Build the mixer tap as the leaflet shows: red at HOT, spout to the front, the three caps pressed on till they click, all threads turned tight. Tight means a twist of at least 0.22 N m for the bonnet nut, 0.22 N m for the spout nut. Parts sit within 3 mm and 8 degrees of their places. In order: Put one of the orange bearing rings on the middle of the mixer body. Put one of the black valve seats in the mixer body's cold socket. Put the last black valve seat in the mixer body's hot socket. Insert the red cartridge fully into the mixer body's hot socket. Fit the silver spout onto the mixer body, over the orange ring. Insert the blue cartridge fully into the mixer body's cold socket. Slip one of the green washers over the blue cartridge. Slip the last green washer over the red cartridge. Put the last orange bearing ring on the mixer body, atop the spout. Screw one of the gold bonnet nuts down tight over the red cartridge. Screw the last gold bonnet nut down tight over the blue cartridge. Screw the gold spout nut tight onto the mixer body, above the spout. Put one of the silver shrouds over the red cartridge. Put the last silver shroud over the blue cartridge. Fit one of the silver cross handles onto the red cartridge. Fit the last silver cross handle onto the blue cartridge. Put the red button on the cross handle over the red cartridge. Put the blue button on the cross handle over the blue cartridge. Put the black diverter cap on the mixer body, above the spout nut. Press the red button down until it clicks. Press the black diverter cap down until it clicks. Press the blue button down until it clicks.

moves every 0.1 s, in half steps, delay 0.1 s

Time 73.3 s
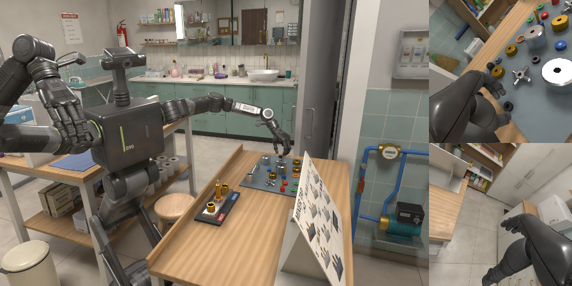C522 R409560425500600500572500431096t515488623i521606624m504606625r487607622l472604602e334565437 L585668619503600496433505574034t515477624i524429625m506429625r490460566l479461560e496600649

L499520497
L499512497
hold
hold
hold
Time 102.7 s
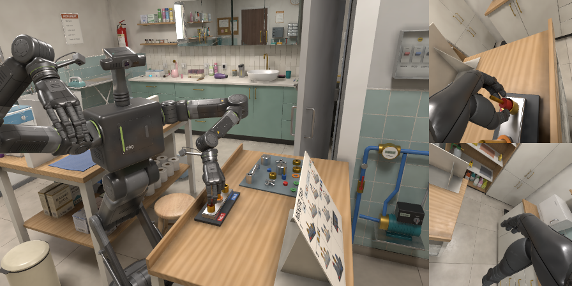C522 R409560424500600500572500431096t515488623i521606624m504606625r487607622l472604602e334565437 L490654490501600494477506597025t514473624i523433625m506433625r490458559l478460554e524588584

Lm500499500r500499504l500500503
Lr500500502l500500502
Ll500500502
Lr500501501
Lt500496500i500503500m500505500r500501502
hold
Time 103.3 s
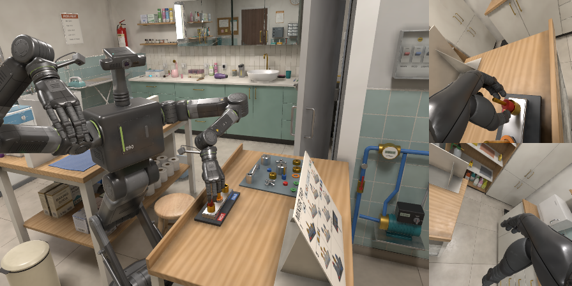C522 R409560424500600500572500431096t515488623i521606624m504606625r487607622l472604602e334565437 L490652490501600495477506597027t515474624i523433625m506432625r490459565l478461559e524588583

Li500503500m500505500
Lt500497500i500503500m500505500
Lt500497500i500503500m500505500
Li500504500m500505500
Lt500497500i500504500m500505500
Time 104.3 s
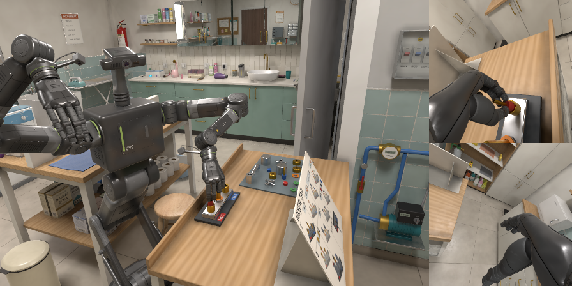C522 R409560424500600500572500431096t515488623i521606624m504606625r487607622l472604602e334565437 L490652490502600495477506597003t515464624i524444625m506448626r490460566l478461559e524588583

Lt500501500i500504500
Lt500499500i500501500m500502500
Lt501494498m500505499r500500499
Lt501491498i499502499m500506499r500500497l501500497
L502506501
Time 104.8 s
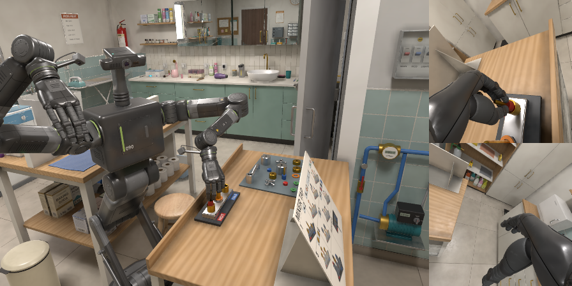C522 R409560424500600500572500431096t515488623i521606624m504606625r487607622l472604602e334565437 L490652490501600495477506597000t515463624i524447625m506450625r490460565l479461559e524588583

L502516501i499503499r500500497
L502526501t500493498i499504499m499503499r500500497l501500498
L501534503t500493498i499506498l500500498e499514490
L501536503t501492497m500503498r500500497l500500498
L501540503t501491497r500500497l500500498
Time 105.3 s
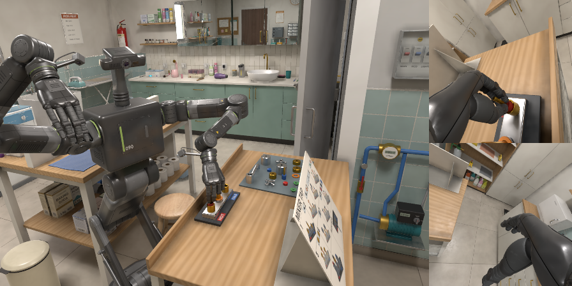C522 R408560425500600500572500431096t515488623i521606624m504606625r487607622l472604602e334565437 L490656490502600494478506597000t515460624i524447625m506452624r490460561l479460555e524590583

L502536504t501490497i499505498m500503498l500499498
Lr500499497l500499498
L502530504
L502524504
L502516504r500499499l500499499
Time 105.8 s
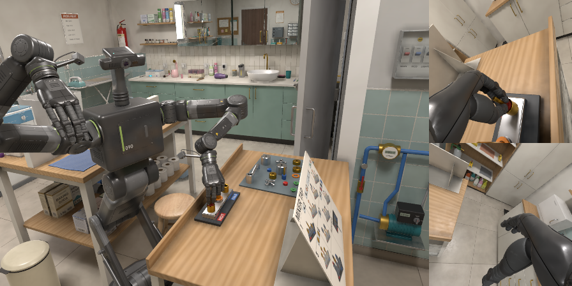C522 R408560425500600500572500431096t515488623i521606624m504606625r487607622l472604602e334565437 L490656490502600493478508597000t515461624i524447625m506453623r490459557l478459552e524590583

L502508504
L502506504
Lr499499499
hold
L502506501r500499499
hold
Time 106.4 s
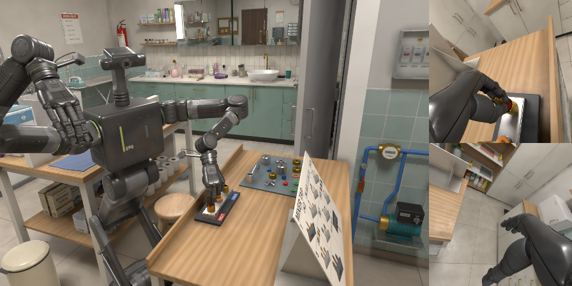C522 R408560425500600500572500431096t515488623i521606624m504606625r487607622l472604602e334565437 L490656490502600494477506597000t515460624i524447625m506453623r490457556l478458551e524590583

Lt501491497m500502499r500499500
L502504501t501499499i500498500m500494501r500501502l500501501
Lt500513501i500485501m501480503r500502506l501503503
Lt500523501i501480501m501473502r500502508l501502507
L502502501t500523501i501480500m500477501r500501507
Lt500514500i499487500m499482500l500500504
L501496503m499492500r500500502l500500502
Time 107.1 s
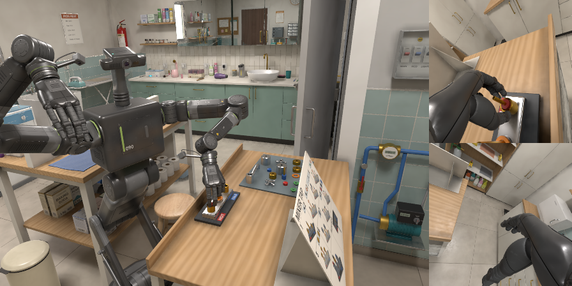C522 R409560424500600500572500431096t515488623i521606624m504606625r487607622l472604602e334565437 L491657490501600495477506597044t515483625i525425626m506424625r490460565l479461558e524590583

L501482503i499497500m500497500
L501464503m500501500r500500501
L499444502
L499432502500498500500e496456507
L501416503e494448510
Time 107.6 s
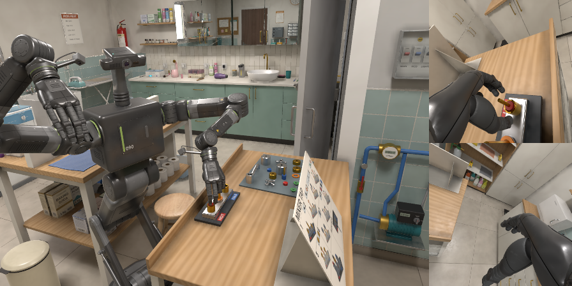C522 R409560424500600500572500431096t515488623i521606624m504606625r487607622l472604602e334565437 L491650490501600495477506597048t515485625i524422626m506422625r490460566l479461559e524585584

L507410511500496500500e493446524
L527432538499496502500e494468559
L546464568499496502500
L561500590499496502500
L565518597497496501500
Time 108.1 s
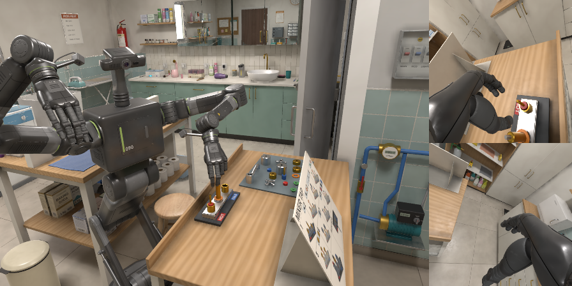C522 R408560424500600500572500431096t515488623i521606624m504606625r487607622l472604602e334565437 L496635498501600494474506596048t515485625i524422626m506422625r490460566l479461559e522580599

L567528596497496501500
L567530596499496502500
L566530595499496502500e456534618
L564528594500496500500e450530607
L567528593498496499500
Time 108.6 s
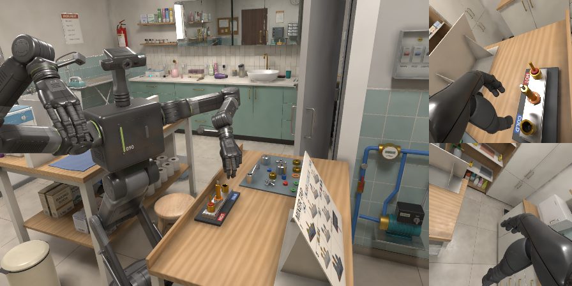C522 R409560425500600500572500431096t515488623i521606624m504606625r487607622l472604602e334565437 L511642520500600492471508595048t515485625i524422626m506422625r490460566l479461559e514589628

L567528593498496499500
L567528593499496502500
L567528593500496500500
L564526590500496500500
L557526581
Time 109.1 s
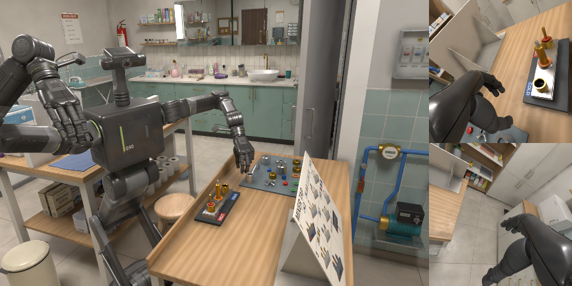C522 R409560425500600500572500431096t515488623i521606624m504606625r487607622l472604602e334565437 L528649544501600491468509594048t515485625i524422626m506422625r490460566l479461559e500596646

L547520563500498500500
L533514544500498500500e473514519
L518506522
hold
hold
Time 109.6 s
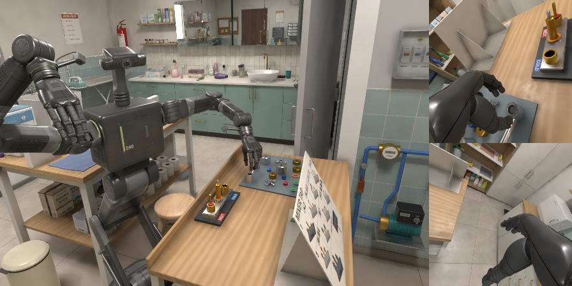C522 R409560425500600500572500431096t515488623i521606624m504606625r487607622l472604602e334565437 L535652554501600490466509594048t515485625i524422626m506422625r490460566l479461559e494598651

hold
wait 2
L499498497
L498500496
hold
L499500497
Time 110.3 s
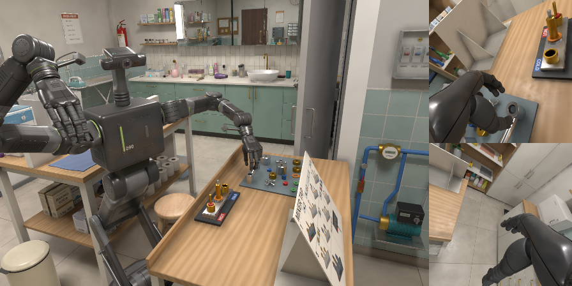C522 R409560425500600500572500431096t515488623i521606624m504606625r487607622l472604602e334565437 L535652554501600491466509594048t515485625i524422626m506422625r490460566l479461559e495598651

hold
hold
L501512498
L503528499
L503546499
L503552499
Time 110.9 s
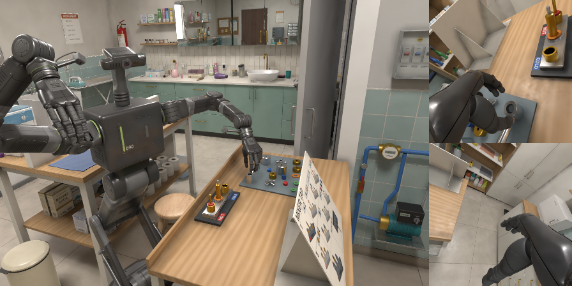C522 R409560425500600500572500431096t515488623i521606624m504606625r487607622l472604602e334565437 L535657554501600491466509594048t515485625i524422626m506422625r490460566l479461559e495598650

L501546498497500501500
L500532500
L500516500
hold
L501500498
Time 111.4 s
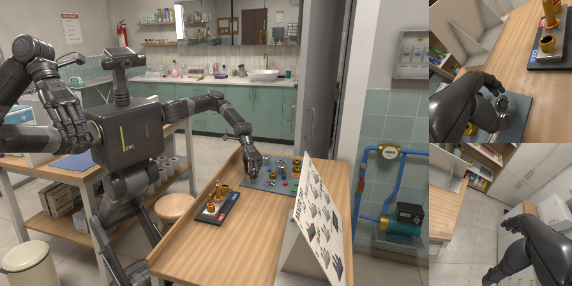C522 R409560425500600500572500431096t515488623i521606624m504606625r487607622l472604602e334565437 L535664554500599489466510594048t515485625i524422626m506422625r490460566l479461559e496597649

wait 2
Lt500494500i500506500m500505500
hold
Li500506500m500505500
Lt500495500i500506500m500505500
Lt500495500i500506500m500505500
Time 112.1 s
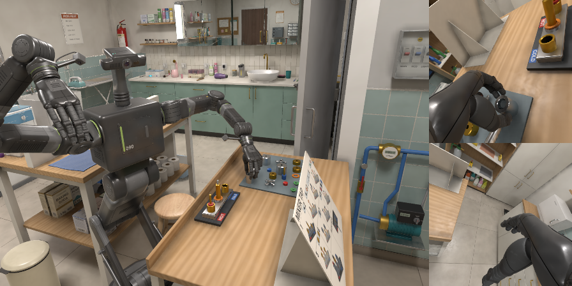C522 R409560425500600500572500431096t515488623i521606624m504606625r487607622l472604602e334565437 L535664554500599489466510594034t515478625i524430626m506429625r490460566l479461559e497597649

Lt500495500i500506500m500505500
Lt500500499i500501500m500505500
Lm500505500
Lt500491498i499506499m500503499
Lt501479495i499511497m500507497r500500497l500500498
Lt502474493i499513496m500509495l501500497
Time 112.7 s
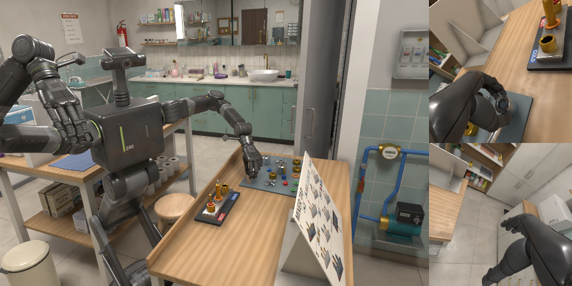C522 R409560425500600500572500431096t515488623i521606624m504606625r487607622l472604602e334565437 L535664554500599489466510594029t515477624i524433626m506433626r490460565l478461559e497597649

Lm500509496r500500497
L500492500r500500497l501499497
L501480498r500500497
L501466498t503476493i497513496m500510496r500500497l500500498
L499456497t503473492i497514496m499512496r500500497l500500498
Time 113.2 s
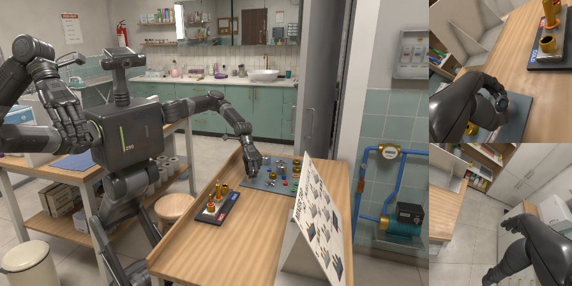C522 R409560425500600500572500431096t515488623i521606624m504606625r487607622l472604602e334565437 L535663554500599490466510594028t515476624i525434625m506433625r490460561l479460555e496597650

L498454499t504470490i497516495m499513495l500500498
L498454499t504468489r500499497l500499498
L499458497i498516495
L499462497l500499499
L501472498m500513494r499499499l500499499
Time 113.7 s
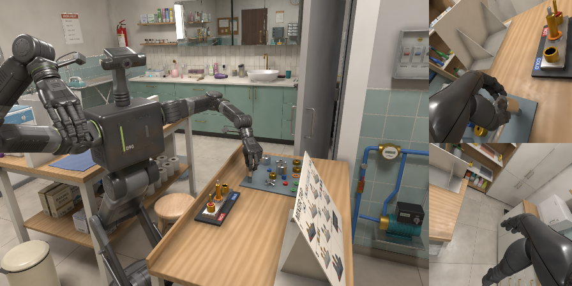C522 R409560425500600500572500431096t515488623i521606624m504606625r487607622l472604602e334565437 L535652554500599489466510594027t515475624i525434625m505433625r490459557l479459552e494598651

L500482500503500499500
hold
Lr500498499
hold
L499498497500502500500
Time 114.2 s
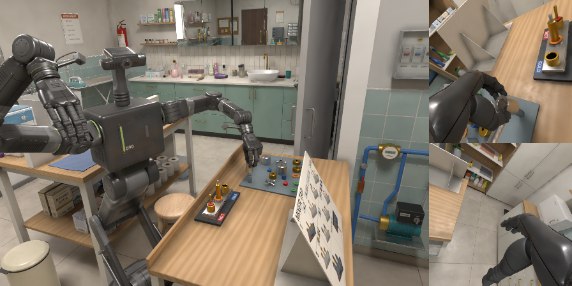C522 R409560425500600500572500431096t515488623i521606624m504606625r487607622l472604602e334565437 L535650554500599490466510594027t515475624i525434625m506434625r490457556l478458551e494598651

L491494488501510498500
L480486475501522498500
L462476453500540496500
L452468438501554494500
L440464427500566491500
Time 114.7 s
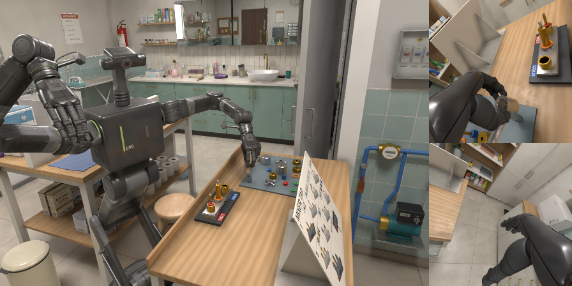C522 R409560425500600500572500431096t515488623i521606624m504606625r487607622l472604602e334565437 L529647547501599490488510599027t515475624i525434625m506434625r490457556l478459551e499596647

L439462421500570491500t505468488i497517494
L435460419500572491500
L437460420502570492500e559464416
L436460422502570492500e556456405
L435460424500570491500
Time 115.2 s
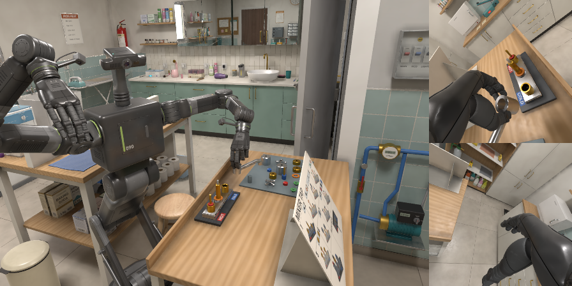C522 R409560425500600500572500431096t515488623i521606624m504606625r487607622l472604602e334565437 L516639530502600490539508592027t516475624i525434625m506434625r490457556l478459551e513589629

L437462425500570491500
L437460425500570491500
L440466427502568492500
L445472434500562493500
L461490452500550496500e514486416
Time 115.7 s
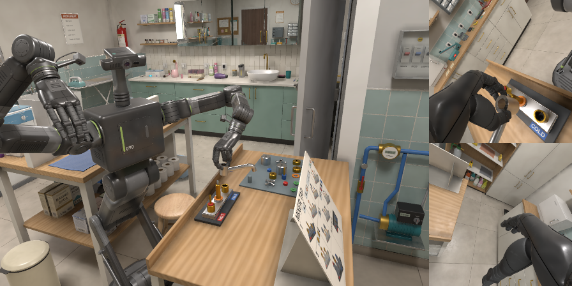C522 R409560425500600500572500431096t515488623i521606624m504606625r487607622l472604602e334565437 L502631512503599490583503556027t516475624i525434625m506434625r490457556l478459551e522582602

L476506473500534496500e507494444
L490510490499518497500e502496471
hold
hold
L500498504
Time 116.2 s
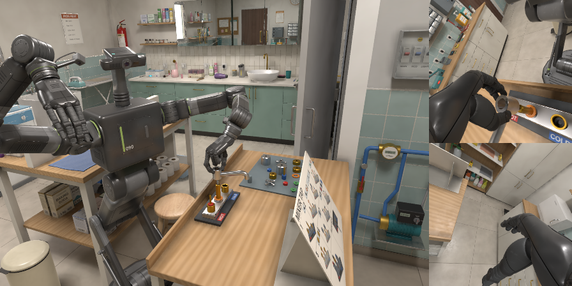C522 R409560424500600500572500431096t515488623i521606624m504606625r487607622l472604602e334565437 L497631507503599489593502537027t516475624i525434625m506434625r490457556l478459551e523581594

hold
L501506503
L502518504498498499500t502468489
L501528505
L501530505
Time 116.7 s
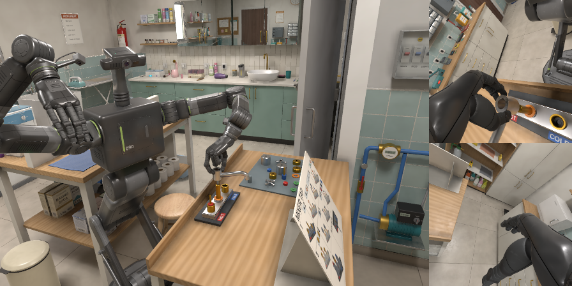C522 R409560424500600500572500431096t515488623i521606624m504606625r487607622l472604602e334565437 L498634507503599489592502538027t516475624i525434625m506434625r490457556l478459551e523582595

L500528504
L499520502
L500516500
L499516502
L499514502
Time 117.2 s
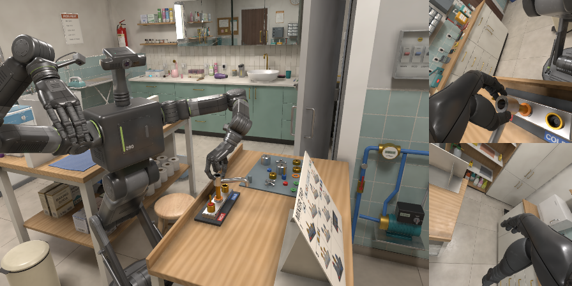C522 R409560424500600500572500431096t515488623i521606624m504606625r487607622l472604602e334565437 L498640507503599488592502538027t515476625i525434625m506434625r490457556l478459551e524585595

hold
hold
L501506503501500498500
hold
hold
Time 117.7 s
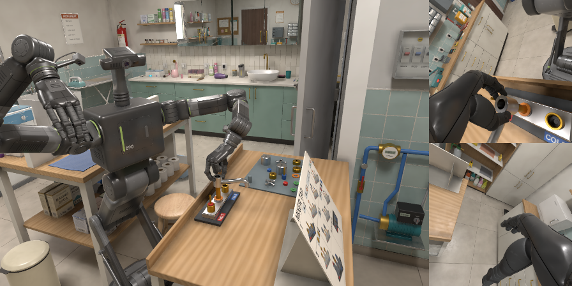C522 R408560424500600500572500431096t515488623i521606624m504606625r487607622l472604602e334565437 L498640507503599488592501539027t515476625i525434625m505434624r490457556l478459551e524585595

L501518503t505462485i496519494m500515494
L501528503t507452475i495526490m500521490
L501538503t507450473i495527489m500522489
L501544503e502512497
L501546503502498501500e501510494
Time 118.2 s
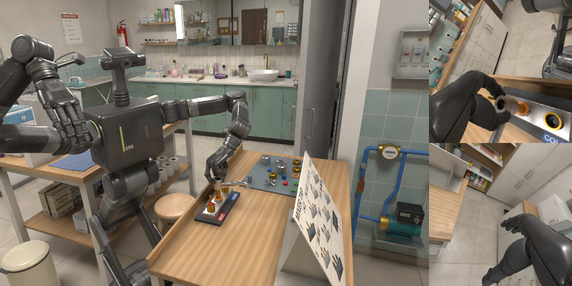C522 R408560425500600500572500431096t515488623i521606624m504606625r487607622l472604602e334565437 L498646507504599488592501539027t516476625i518433625m507434624r490457556l478459551e524587595

L501546503
L502544504
L502546504
L502546504503498499500
L502546504
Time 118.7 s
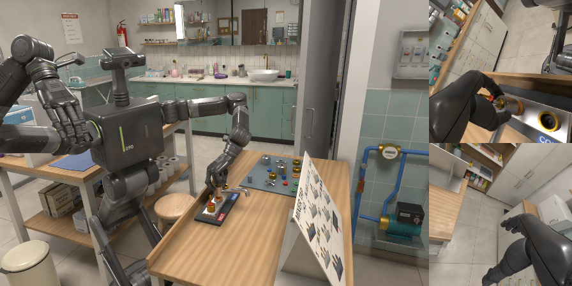C522 R408560425500600500572500431096t515488623i521606624m504606625r487607622l472604602e334565437 L498653507504599488592501540027t516475624i518433625m507434624r490457556l478459551e524590594

L502546504
L502542504
L503538506
L503530506502500501500
L502518508
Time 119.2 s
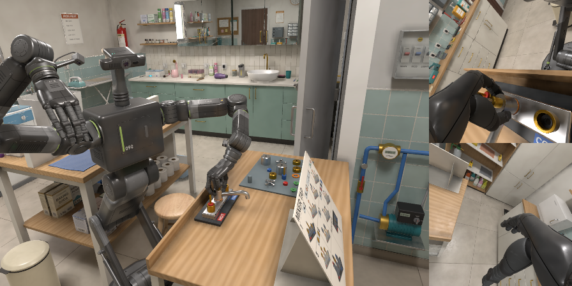C522 R408560425500600500572500431096t515488623i521606624m504606625r487607622l472604602e334565437 L498657507504599488591501541027t516476624i518433625m507435623r490457556l478459551e524592594

L502510508
L500504507
L500498507
L500498507
hold
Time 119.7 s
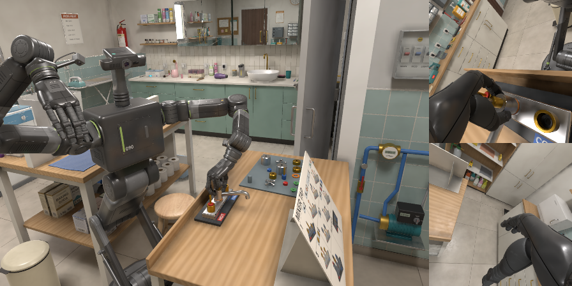C522 R409560424500600500572500431096t515488623i521606624m504606625r487607622l472604602e334565437 L498656507504599489591501541027t516475624i518433625m507434624r490457556l478459551e524592594

hold
Lt504461483i502524491m498517493
Lt501485496i501508498m499506498
Lt500501500i500499500m501500500
Lt500501500i499499500m501498500
Lt500501500i499499500m501498500
L501500505t500501500i499498500m501498500
Lt500506499i500495500m501495500r500501501l500501501
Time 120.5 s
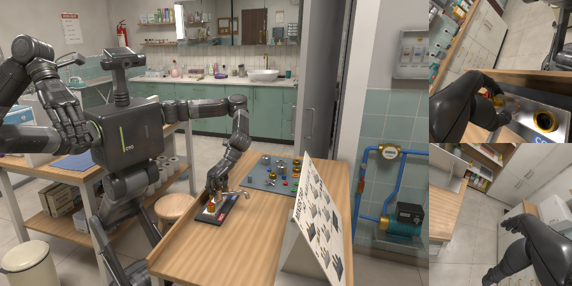C522 R409560424500600500572500431096t515488623i521606624m504606625r487607622l472604602e334565437 L498656507503599489591501541033t516478625i518429626m506431624r490457556l478459551e524592594

Lt500510500i501490500m501489501r500501502l501502503
Lt500507500i503492500m500492501r500502506l501502505
Lt500502500i502497500r500501504
Lr500502506
Li503501500r500501505l500500502
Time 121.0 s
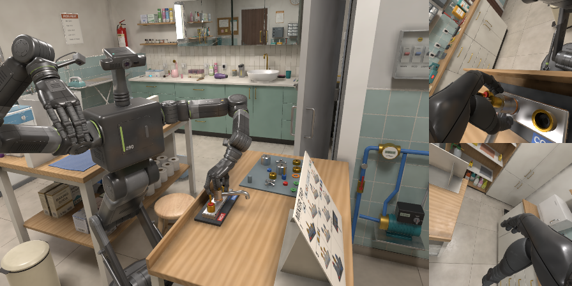C522 R409560424500600500572500431096t515488623i521606624m504606625r487607622l472604602e334565437 L498657507504599489591501541049t516485624i521421626m507422625r490459562l479461556e524592594

L499496502r500501503e500490500
L499480502r500500502l500500502
L499462502
L500440500l500500502
L499432502502498501500
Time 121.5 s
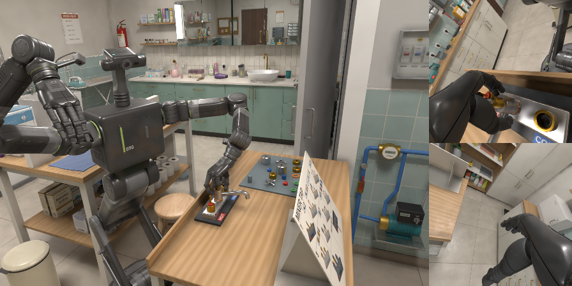C522 R409560424500600500572500431096t515488623i521606624m504606625r487607622l472604602e334565437 L498652507504599489591501540048t516485624i524422626m507422625r490460566l478461558e524589595

L499424502502492501500
L504424505501480503500e493464524
L530442520499462502500
L561466539498444503500
L586494559500436504500
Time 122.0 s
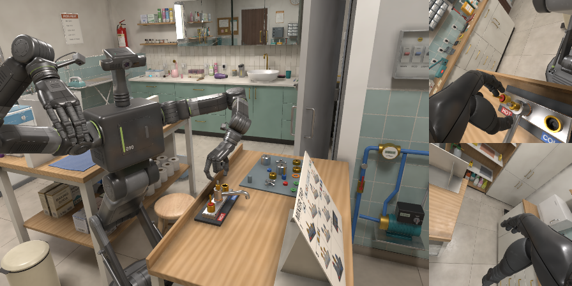C522 R408560424500600500572500431096t515488623i521606624m504606625r487607622l472604602e334565437 L501637509504599490584502555048t516485624i524422626m507422625r490460566l478461559e522583604

L598508567499434506500
L604516568500434504500e470516593
L604520568500434504500
L603518566500436504500
L603520566500436504500
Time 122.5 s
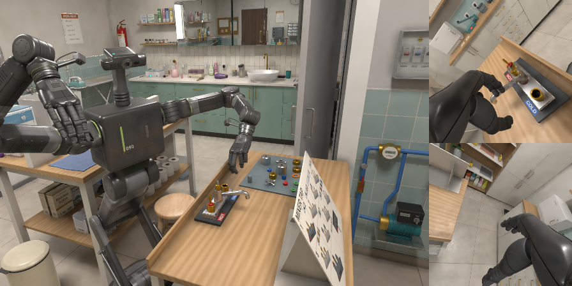C522 R409560425500600500572500431096t515488623i521606624m504606625r487607622l472604602e334565437 L526640526505600492538506592048t516485624i524422626m507422625r490460566l478461559e515587625

L603518566500436504500
L603518566500434504500
L603518566500434504500
L603518566501434503500
L603518566501436503500
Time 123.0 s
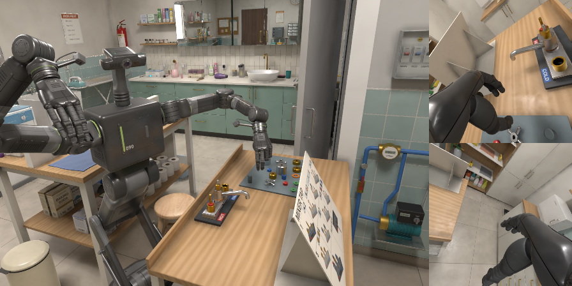C522 R409560425500600500572500431096t515488623i521606624m504606625r487607622l472604602e334565437 L548644540504600494491507599048t516485624i524422626m507422625r490460566l478461559e509592635

L603518566501436503500
L599518564500438504500
L594516558501442503500
L573512546499454502500
L551508531500468500500
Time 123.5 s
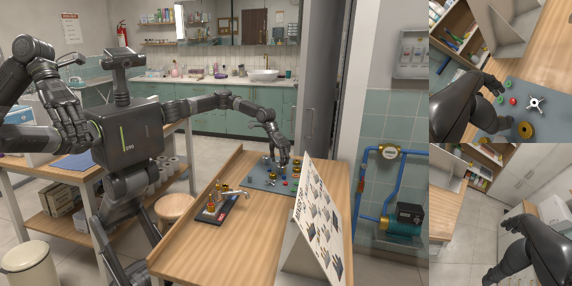C522 R409560425500600500572500431096t515488623i521606624m504606625r487607622l472604602e334565437 L573649556503600496441505581048t516485624i524422626m507422625r490460566l478461559e508593637

L526504515500482500500
hold
hold
L498498499
hold
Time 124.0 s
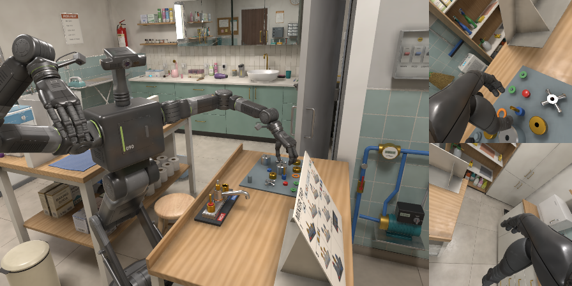C522 R409560425500600500572500431096t515488623i521606624m504606625r487607622l472604602e334565437 L576649559503600496435505576048t516485624i524422626m507422625r490460566l478461559e508593637

hold
L498508499t499497500i500504500m500503500
L498520499t499495500i500506500m500505500
L498530499m500505500
L500532500t500496500i500504500m500504500
L500536500t501500500m500501500
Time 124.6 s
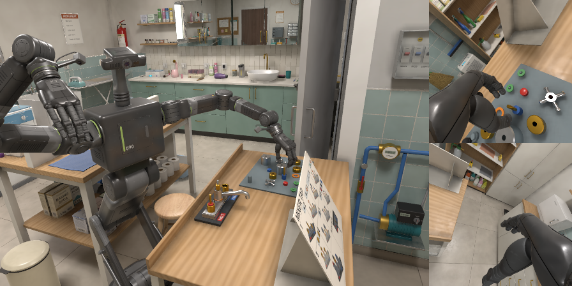C522 R409560425500600500572500431096t515488623i521606624m504606625r487607622l472604602e334565437 L576655559503600496435505576037t515480624i524428626m506428625r490460566l478461559e509594636

L500544500t501492499i500506499m500504499r500500499l501500499
L498552499t500499500i500500499m500501500r500500501l501500500
L498556499t500495499i500502499m500503499r499500500
L498548499t500501501i500497501m500499501r500500501
L500534500i500498501
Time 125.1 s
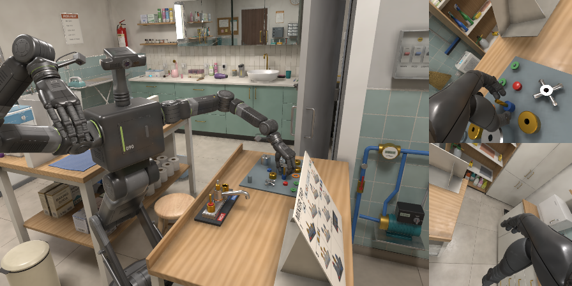C522 R409560425500600500572500431096t515488623i521606624m504606625r487607622l472604602e334565437 L576666559503600496435505576031t515476624i524430625m506430625r490460566l479461559e510595634

L500516500
Lt500501500
hold
L498498499
hold
Lt500495500i500506500m500506500
hold
